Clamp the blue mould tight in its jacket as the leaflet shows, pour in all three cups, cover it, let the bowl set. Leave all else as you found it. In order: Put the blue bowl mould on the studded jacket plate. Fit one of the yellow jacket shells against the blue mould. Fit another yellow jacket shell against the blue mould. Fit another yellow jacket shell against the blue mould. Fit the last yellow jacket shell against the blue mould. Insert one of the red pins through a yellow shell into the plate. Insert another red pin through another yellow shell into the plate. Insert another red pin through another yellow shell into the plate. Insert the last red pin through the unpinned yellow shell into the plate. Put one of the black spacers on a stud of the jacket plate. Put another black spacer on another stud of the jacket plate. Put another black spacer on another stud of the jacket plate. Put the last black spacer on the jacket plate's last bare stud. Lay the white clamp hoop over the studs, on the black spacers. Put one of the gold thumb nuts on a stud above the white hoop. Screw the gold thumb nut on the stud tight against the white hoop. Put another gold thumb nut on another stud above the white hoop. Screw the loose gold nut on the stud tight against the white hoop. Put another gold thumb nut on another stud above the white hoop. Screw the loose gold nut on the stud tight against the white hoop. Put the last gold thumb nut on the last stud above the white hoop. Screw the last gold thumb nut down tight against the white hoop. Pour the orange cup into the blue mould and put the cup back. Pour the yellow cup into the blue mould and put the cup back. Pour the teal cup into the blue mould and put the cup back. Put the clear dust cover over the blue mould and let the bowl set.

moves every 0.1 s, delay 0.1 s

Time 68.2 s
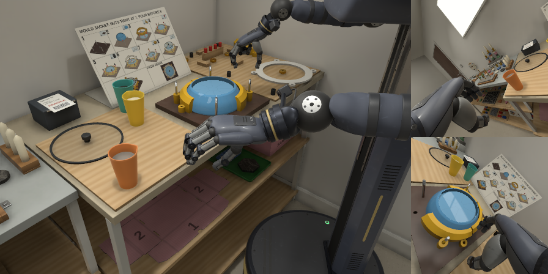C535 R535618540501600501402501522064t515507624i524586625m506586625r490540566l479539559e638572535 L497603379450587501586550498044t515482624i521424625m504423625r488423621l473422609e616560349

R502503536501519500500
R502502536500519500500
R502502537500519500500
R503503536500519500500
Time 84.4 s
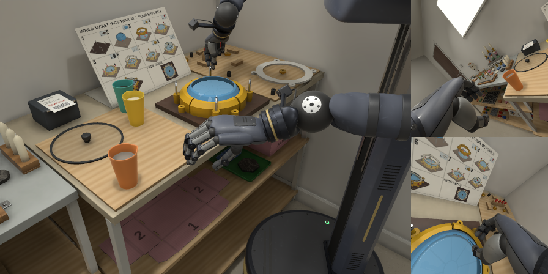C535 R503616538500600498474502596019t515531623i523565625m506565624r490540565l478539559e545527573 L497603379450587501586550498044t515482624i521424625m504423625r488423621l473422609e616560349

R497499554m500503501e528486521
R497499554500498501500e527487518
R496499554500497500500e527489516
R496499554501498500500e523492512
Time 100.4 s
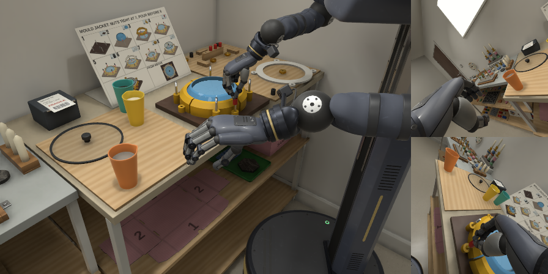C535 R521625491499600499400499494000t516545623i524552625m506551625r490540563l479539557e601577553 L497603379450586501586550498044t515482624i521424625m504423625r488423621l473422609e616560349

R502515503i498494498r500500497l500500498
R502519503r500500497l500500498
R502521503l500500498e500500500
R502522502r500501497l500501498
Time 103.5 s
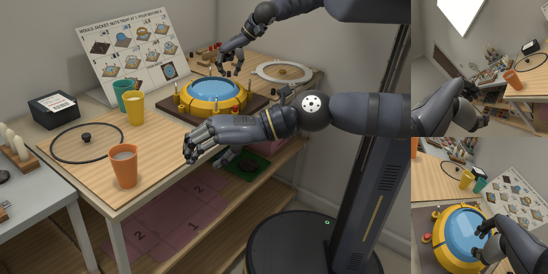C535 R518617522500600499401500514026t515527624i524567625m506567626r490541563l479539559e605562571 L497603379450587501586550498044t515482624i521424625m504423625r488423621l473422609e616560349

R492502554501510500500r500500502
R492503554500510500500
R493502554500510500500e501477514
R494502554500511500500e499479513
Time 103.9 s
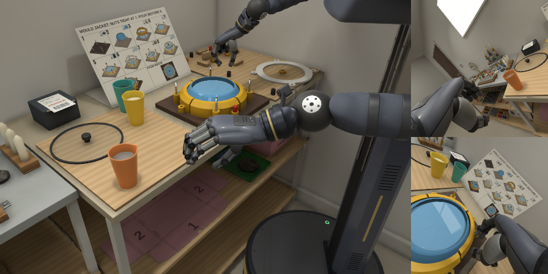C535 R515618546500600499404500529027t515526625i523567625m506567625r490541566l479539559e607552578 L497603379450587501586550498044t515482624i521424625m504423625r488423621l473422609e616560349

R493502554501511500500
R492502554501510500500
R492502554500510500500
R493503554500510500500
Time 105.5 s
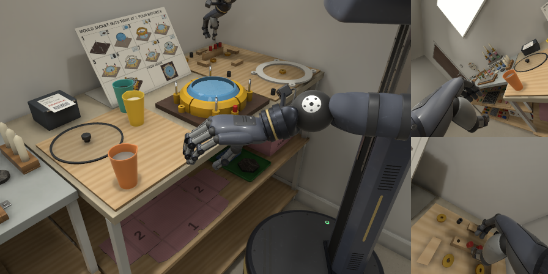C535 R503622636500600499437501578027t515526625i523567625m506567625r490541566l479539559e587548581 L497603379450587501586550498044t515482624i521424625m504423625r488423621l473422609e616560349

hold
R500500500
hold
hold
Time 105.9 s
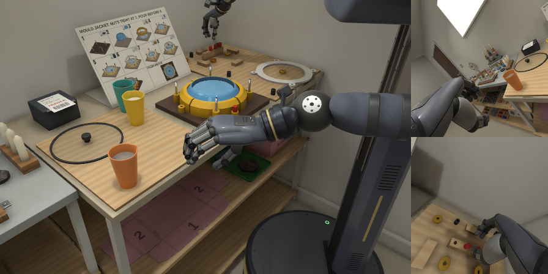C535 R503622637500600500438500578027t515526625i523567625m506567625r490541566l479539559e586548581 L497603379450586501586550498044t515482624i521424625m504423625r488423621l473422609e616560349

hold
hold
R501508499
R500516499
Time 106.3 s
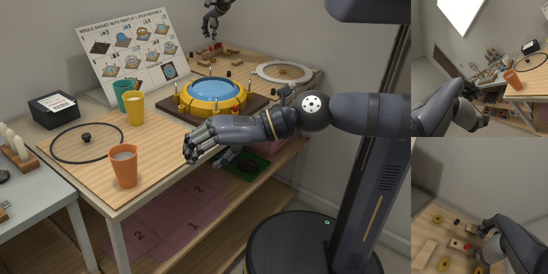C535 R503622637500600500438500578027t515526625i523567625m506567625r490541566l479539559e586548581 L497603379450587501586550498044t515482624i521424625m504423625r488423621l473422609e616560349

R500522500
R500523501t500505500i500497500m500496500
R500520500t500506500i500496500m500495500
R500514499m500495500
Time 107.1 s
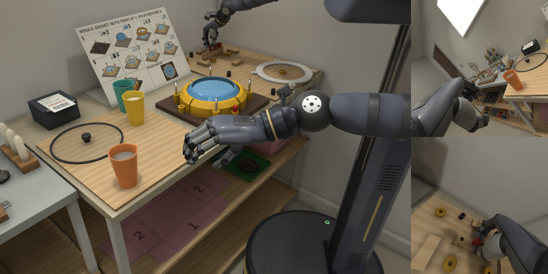C535 R503634637500600499438500578013t515533625i523561625m506560625r490541566l479539559e579554576 L497603379450587501586550498044t515482624i521424625m504423625r488423621l473422609e616560349

Rt500500499i500496500m500500499
Ri500496500
Rt500501500i500495500
Rt500504499i500499499m500497499
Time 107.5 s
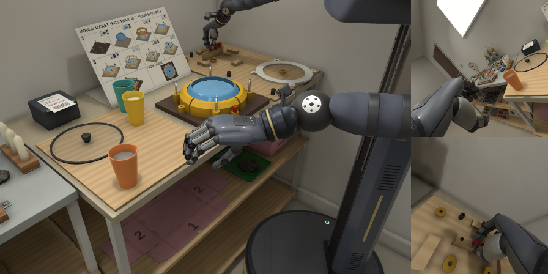C535 R503634637500600500438500578011t515532624i524557625m506559625r490541566l479539559e579554576 L497603379450587501586550498044t515482624i521424625m504423625r488423621l473422609e616560349

Rt501509498i499498499m500495499r500500498l500501498
Rt501508498i499499499r500500497l501500497
Rt501509498i499497499l501500497
Rt501510497i499496498m499495498r500500497l501500497
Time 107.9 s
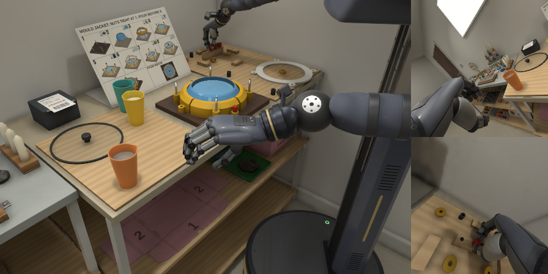C535 R503634637500600500438500578009t515533624i523557625m506558625r490541564l479539558e579554576 L497603379450587501586550498044t515482624i521424625m504423625r488423621l473422609e616560349

Rr500500497
Rt501509497l500500498
Rm500495498r500500497l500500498
hold
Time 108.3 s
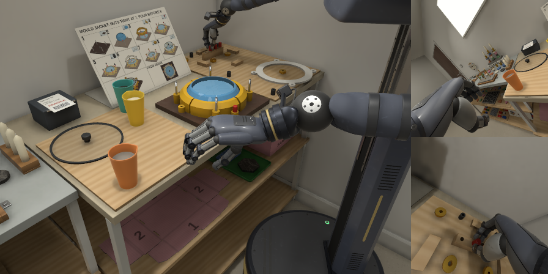C535 R503634637500600500438500578008t515534624i523557625m506558625r490540561l479539555e579554576 L497603379450587501586550498044t515482624i521424625m504423625r488423621l473422609e616560349

Rr500501497l500501498
R500498500
R500488500
R501476499t500509498r499501498l500501499e515487511
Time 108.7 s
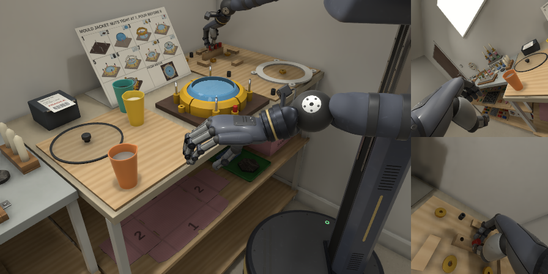C535 R503634637500600500438500578008t515534624i523557625m506557625r491541558l479540552e579554576 L497603379450587501586550498044t515482624i521424625m504423625r488423621l473422609e616560349

R503469492e523482515
R506469482
R510480466500501500500
R513493452t500511496i499495498m500494497r500501499l500501500
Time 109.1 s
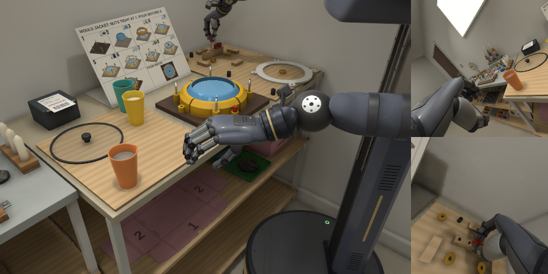C535 R505621632500600500438500578008t515534624i523557625m506557625r490542556l478541551e589547582 L497603379450587501586550498044t515482624i521424625m504423625r488423621l473422609e616560349

R515500446499501500500t500512496i499494498m500493497
R516501446499502500500t500513496
R516501446t500513496
R515501447
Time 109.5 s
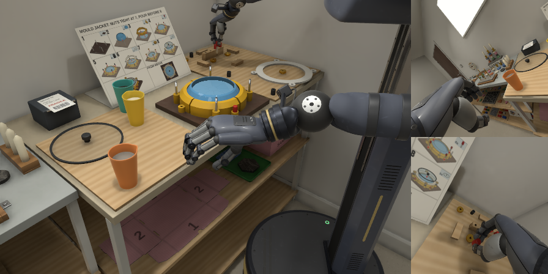C535 R511621608499600500440500580008t515534624i523557625m506557625r490543556l478542551e601544584 L497603379450587501586550498044t515482624i521424625m504423625r488423621l473422609e616560349

R515500447499501500500
R515500446499502499500e510506495
R515500447500502499500e507510493
R515501447e507515490
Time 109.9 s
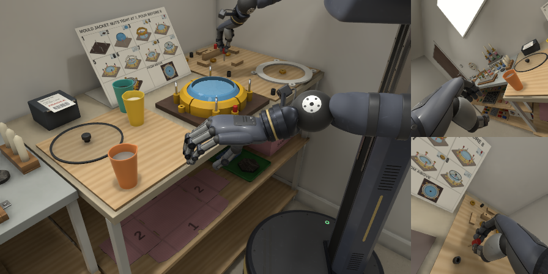C535 R518620585500600500442500581008t515534624i523557625m506557625r490543556l478542551e608545582 L497603379450587501586550498044t515482624i521424625m504423625r488423621l473422609e616560349

R516502446499501500500e507518488
R515500447
R515500447500501500500
R515500447500502499500
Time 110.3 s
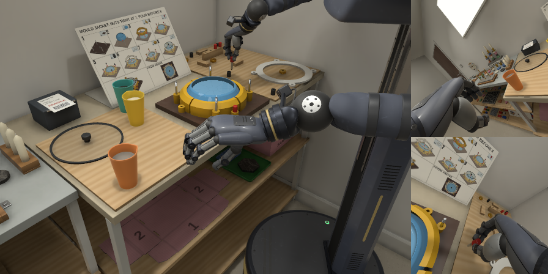C535 R524620564499600500443500582008t515534624i523557625m506557625r490543556l478542551e611553577 L497603379450587501586550498044t515482624i521424625m504423625r488423621l473422609e616560349

R515501448
R513502452500501500500e500524477
R509509467t499510497i499496499
R505515483t499508497i500497499m500494497
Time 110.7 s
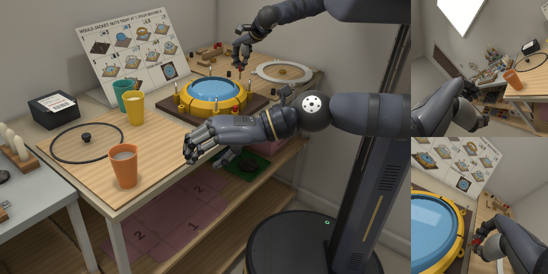C535 R531621540499600500445499583008t515534624i523557625m506557625r490543556l478542551e611565566 L497603379450587501586550498044t515482624i521424625m504423625r488423621l473422609e616560349

R502512494
R501505499
Rm499495498
hold
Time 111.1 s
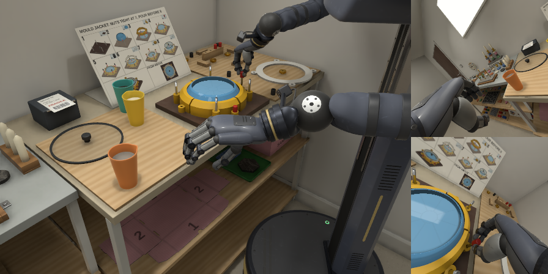C535 R531625537499600500445500583008t515533624i524556625m507557625r490543556l478542551e612568563 L497603379450587501586550498044t515482624i521424625m504423625r488423621l473422609e616560349

hold
hold
hold
R499501500
R499503501
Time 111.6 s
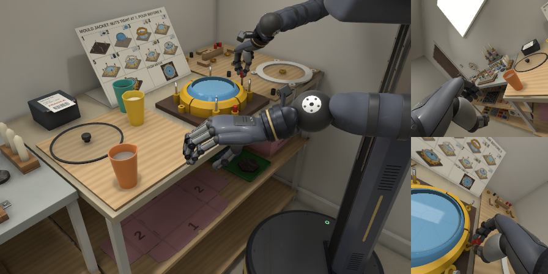C535 R531625537500600500445500583008t515534624i524556625m506557625r490543556l478542551e612568563 L497603379450587501586550498044t515482624i521424625m504423625r488423621l473422609e616560349

R499505500
R500506500
R500505500
R500504500
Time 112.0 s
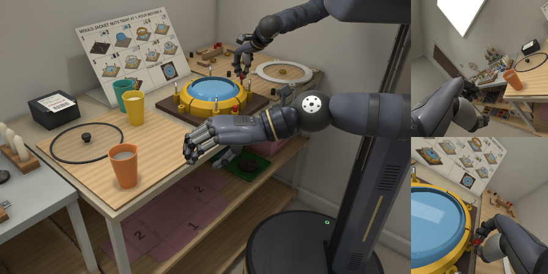C535 R531627537500600500445500583008t515534624i524556625m506557625r490543556l478542551e612568562 L497603379450587501586550498044t515482624i521424625m504423625r488423621l473422609e616560349

R500504500
R500504500
R500504499
R501505499t500510497m500493497
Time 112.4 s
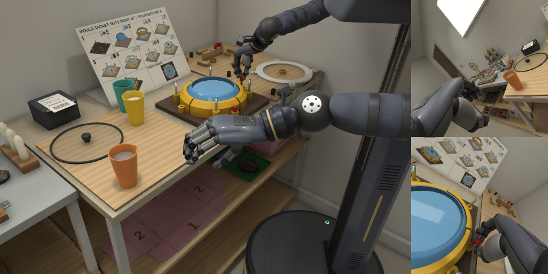C535 R531629537499600500445500583008t514534624i524556625m506557625r490543556l478542551e612569562 L497603379450586501586550498044t515482624i521424625m504423625r488423621l473422609e616560349

R501505499t501511497i499497499
Rt501512496i499496498m500492496
Ri499496499
hold
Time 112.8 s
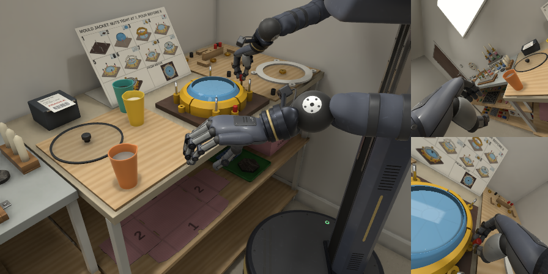C535 R531629537499600500445499583007t515534623i524556625m506557624r490543556l478542551e612569561 L497603379450586501586550498044t515482624i521424625m504423625r488423621l473422609e616560349

hold
R501501500
R501499501t500509498i499497499m500494498
R500499501t500503499i500499499m500498499
Rt500499500i500501500m500501500
Rt500498500i500502500m500502500
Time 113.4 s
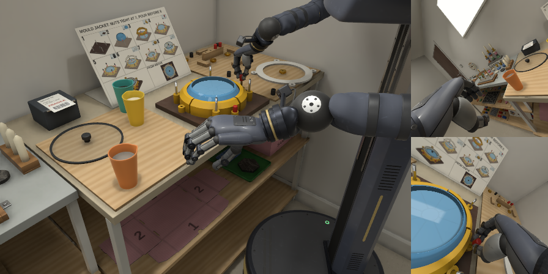C535 R531629537500600500445500583009t515534624i524557625m506558625r490543556l478542551e612569562 L497603379450587501586550498044t515482624i521424625m504423625r488423621l473422609e616560349

Rt500497500i500503500m500503500
Rt500496500i500504500m500504500
R500500500t500497500
Ri500505500m500504500r500499504l501498502
Ri500504500r500499503l500499503
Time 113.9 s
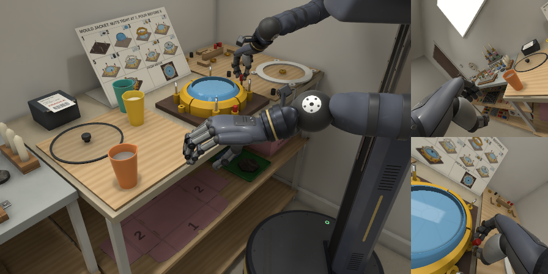C535 R531629537500600500445500583017t515529624i524561625m506562625r490543556l478542551e612569562 L497603379450587501586550498044t515482624i521424625m504423625r488423621l473422609e616560349

Rt500499500m500503500r500498507l501498506
Ri500502501r500499504
Rl500500503
Rr500500502l500500502
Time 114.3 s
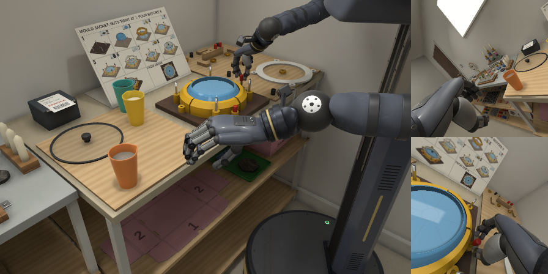C535 R531629537500600500445500583022t515529624i524565625m506566625r490541562l479539557e612569562 L497603379450587501586550498044t515482624i521424625m504423625r488423621l473422609e616560349

Rr500500502
R500499500t500499501r500500502
Rr500500502l501500501
R500498500
hold
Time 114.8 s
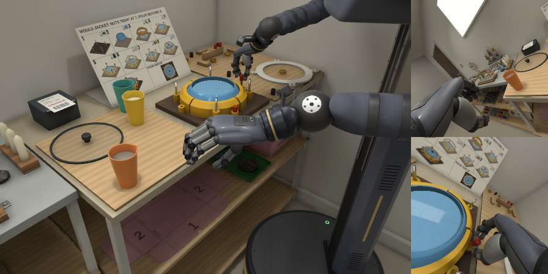C535 R531628537500600500445500583024t515527625i524566626m506566625r490541565l478539559e612569562 L497603379450587501586550498044t515482624i521424625m504423625r488423621l473422609e616560349

hold
hold
R500493500
R500486501t500506500i500494500m500497501
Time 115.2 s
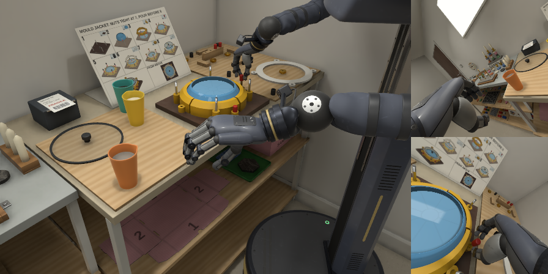C535 R531628537500600500445500583024t515527625i524566626m506566625r490541566l479539559e612569562 L497603379450587501586550498044t515482624i521424625m504423625r488423621l473422609e616560349

R500487503m500496501
R500492504t500506499i500493499m500496500
R500496503t500506500i500493500m500494500
Ri500494500m500494500
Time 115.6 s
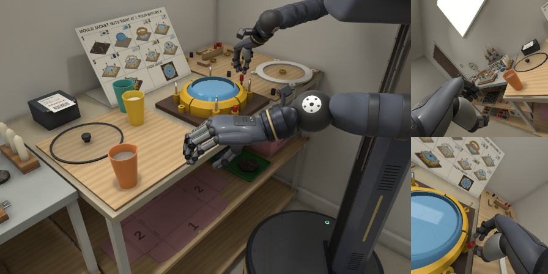C535 R531623538500600500445500583012t515534624i524559625m506562625r490541566l479539559e612567563 L497603379450587501586550498044t515482624i521424625m504423625r488423621l473422609e616560349

R500501500t500504500i500494500m500495500
Rt500505500i499494500m500494500
R500501500t500506500m500494500e498499503
R500502500m500495500
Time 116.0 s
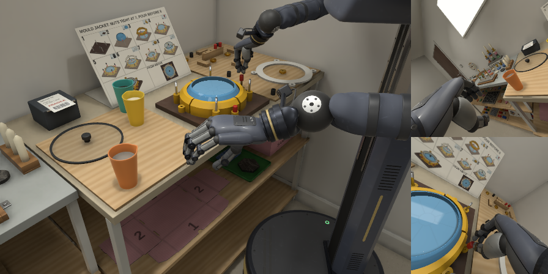C535 R531623539500600500445500583000t515539625i524552626m506555626r490541566l479539559e612567563 L497603379450587501586550498044t515482624i521424625m504423625r488423621l473422609e616560349

R500503500t501505498i499497498m500497498
R500505500t501508497i499496498m500497498r500500498l500500499
R501505499m500497498r500500497l500500497
R501505498t501504499i500498500m500498500
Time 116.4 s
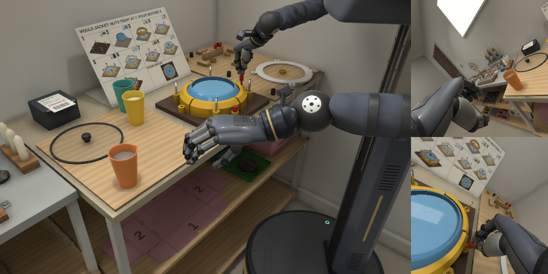C535 R531624539499600500445500583000t515543624i523551625m506551625r490541565l479539559e612567564 L497603379450587501586550498044t515482624i521424625m504423625r488423621l473422609e616560349

R501508497t501508497i499495498m500496498r500500497l500500498
R502511497t501512496i498493497m499494497r500500497l500500498
R502515498t501511496i498493497l501501498
R502519500r500500497l501501498
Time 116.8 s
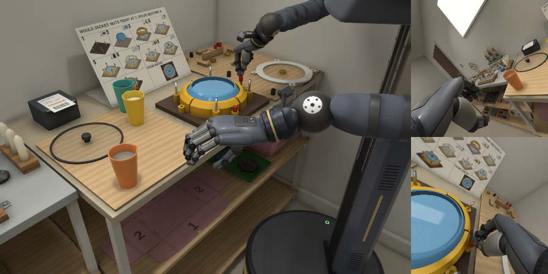C535 R531625537498600500445499583000t515546623i524551626m506552625r490541561l478540555e612568563 L497603378450586501586550498044t515482624i521424625m504423625r488423621l473422609e616560349

R503521502m500494497l501501498
R504523502r500501497l500500498
R504525502t500501500m500496498l500501498
R504528502i498491497r500501500l500500499
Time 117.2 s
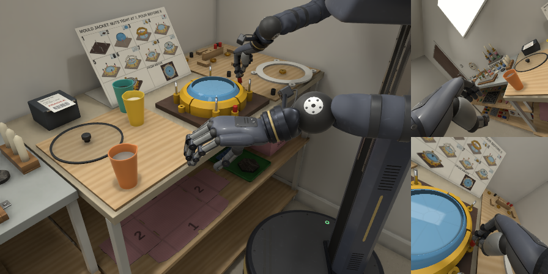C535 R530627537497600501445498583000t516550622i525553626m506552625r490541558l479541553e612569562 L497603378450586502586550498044t515482624i521424625m504423625r488423621l473422609e616560349

R504529503t500499500l500500501
Rt500499501m500496498r500500502
Ri496494497l500500502
Rt500500501i496493497m500495498l500500501
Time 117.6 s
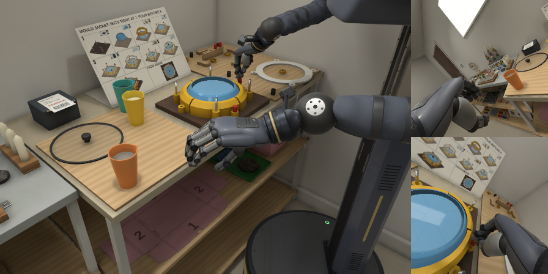C535 R530627536496600501445497583000t516551620i527553626m506553625r490542558l478541553e612569561 L498603378449586502586551498044t515482624i521424625m504423625r488423621l473422609e616560349

R497503504499500499500t500501501m500494498r499501499 L496500505
Rt500502500i496491497l500500499
R496505504500500500500t500503499i496490497r500501498l500501498
Rt500505498i497492497m500496498
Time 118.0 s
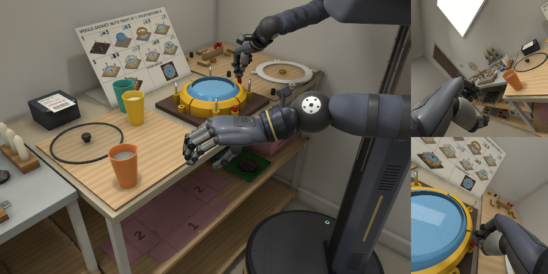C535 R530627537496600500445498583000t516549622i525552626m506550625r490542558l478541553e612569561 L496603379450587501586550498044t515482624i521424625m504423625r488423621l473422609e616560349

Rt501506498r500501498
R500504499l501500499
R500502500
Rt500505497i498492497l500500499
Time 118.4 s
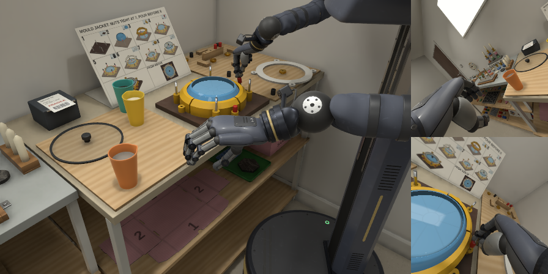C535 R530627537496600501445497583000t516550622i525553626m506550625r490543556l478542552e612569561 L497603379450586501586550498044t515482624i521424625m504423625r488423621l473422609e616560349

R501501501t500504497
R501500500
R500496500
R500490500
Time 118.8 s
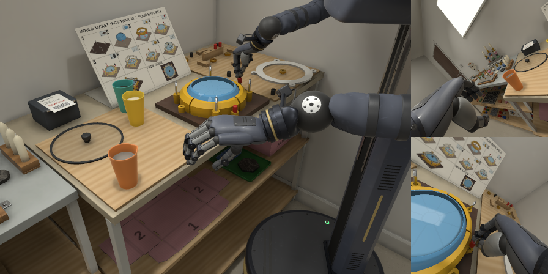C535 R530627537497600501445498583000t516548621i525551626m506550625r490543556l478542551e612569561 L497603379450587501586550498044t515482624i521424625m504423625r488423621l473422609e616560349

R502490500t500503499i498496498m500498498
R504495499t499492502i500504500m500507500r500498504l500500501
R504500499t499480503i500515501m501517501r500496505l501499504
R502502501t499475503i499516500m501519501r500498505l501498505
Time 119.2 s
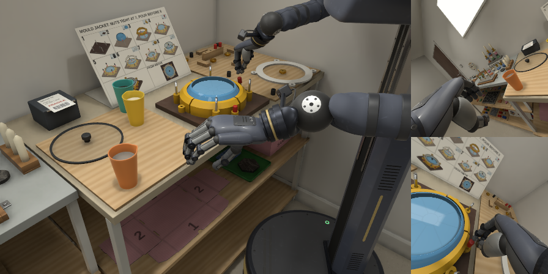C535 R531624537497600501444498583000t516547621i525554626m506553624r490542558l478542552e613568562 L497603379450587501586550498044t515482624i521424625m504423625r488423621l473422609e616560349

R502503501i499514500
R502503501r500500502
R501502501r500500502l500500502
Rr500500502
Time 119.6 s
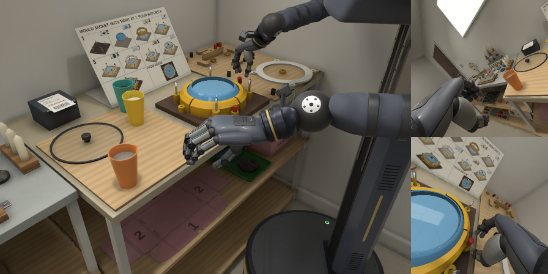C535 R532625537497600501445498583031t515524624i524570626m507570625r490540563l478540556e614568562 L497603379450587501586550498044t515482624i521424625m504423625r488423621l473422609e616560349

Rr500500502l500500502
Rr500500502
Rr500500502l500500501
Rl501500501
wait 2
R500499500499500498500l500499501
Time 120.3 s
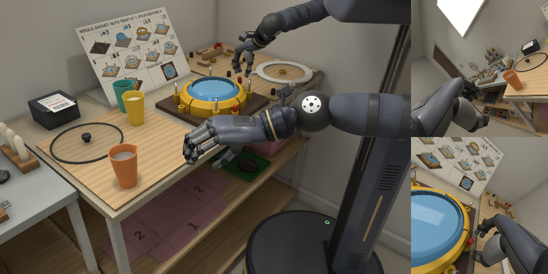C535 R532625537497600501445498583033t515523624i524570626m507570625r490540566l479540559e614568562 L497603379450587501586550498044t515482624i521424625m504423625r488423621l473422609e616560349

R499498499499501496500t500504500i500494500m500496500
R494496498t500505500i500493500m500495500
R491494497t500505500i500493500m500495500
R494496497t500504500i500493499m500495500
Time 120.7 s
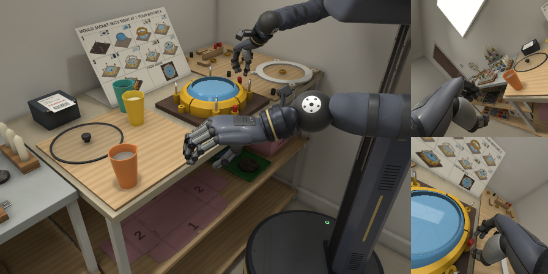C535 R530623537500600500445500584024t515527624i524564626m507566625r490540566l479539560e612569562 L497603379450587501586550498044t515482624i521424625m504423625r488423621l473422609e616560349

R497499499t500504500i500493500m500495500
R500501500t500504500i500494500m500495500
R500501500t500504500i500494500m500495500
R500502500t500504500i499493500m500495500
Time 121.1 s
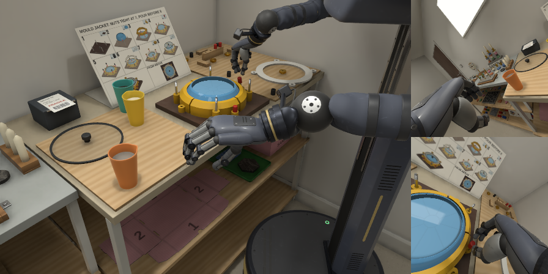C535 R529623536500600500445500584013t515531624i524557626m507561625r490540566l479539560e610570561 L497603379450587501586550498044t515482624i521424625m504423625r488423621l473422609e616560349

Rt500505500m500495500
Rt500505500m500494500
R500501500t500505500i500498499m500494500
R501503500t500505500
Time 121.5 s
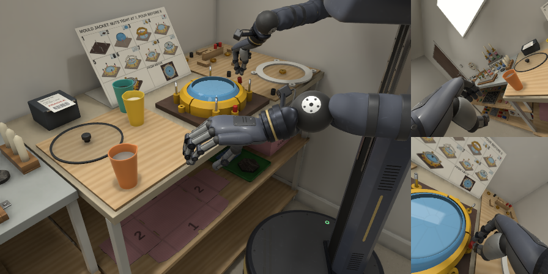C535 R529623536500600500445500584001t515537624i523551626m507554626r490540566l479539560e610570561 L497603379450587501586550498044t515482624i521424625m504423625r488423621l473422609e616560349

R501505500t500505500e499498502
R503505501t500502499i500499499m500498499
R504505502t500506498i499497499m499496498r500500499l500501499
R506507502t501510496i498495498m499494497r500500497l501500497
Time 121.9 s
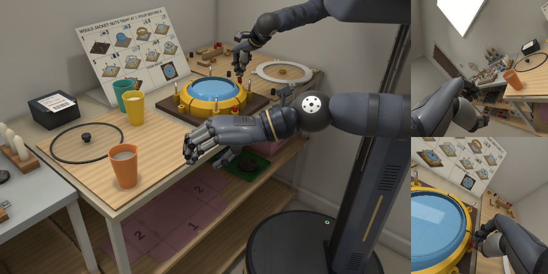C535 R530625537500600500445500584000t515540624i524550625m507551625r490540566l479539560e610569561 L497603379450587501586550498044t515482624i521424625m504423625r488423621l473422609e616560349

R506507502t500504499i499498500m500498499l501500497
R504508502r500500497l501500497
R504513501r500500497
R504517501r500501498l500501498
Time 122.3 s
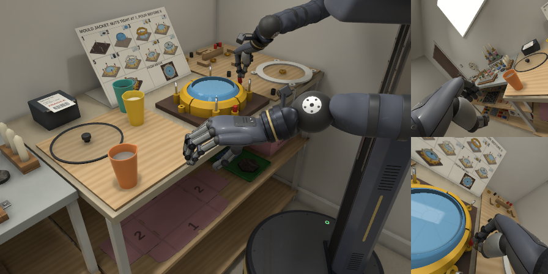C535 R531627537499600500445499584000t515540624i523548625m507550625r490540563l479539556e612569562 L497603379450586501586550498044t515482624i521424625m504423625r488423621l473422609e616560349

R504521500
R505525500r500501499 L499500502
R506528500t502507498i501502500m499498499r500501500
R507528499t502510497i501500500m499497499
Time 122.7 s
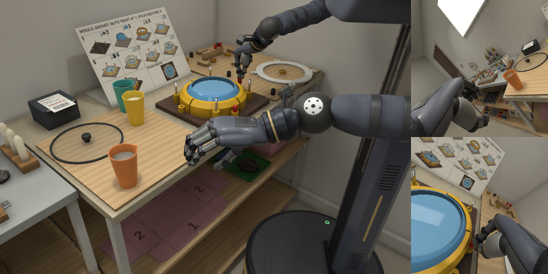C535 R530627537496600501445497584000t513538625i522544624m507549625r490541561l479540555e612569561 L497603378450586501586550498044t515482624i521424625m504423625r488423621l473422609e616560349

R508528499
Rr500500499
Rt504511497
hold
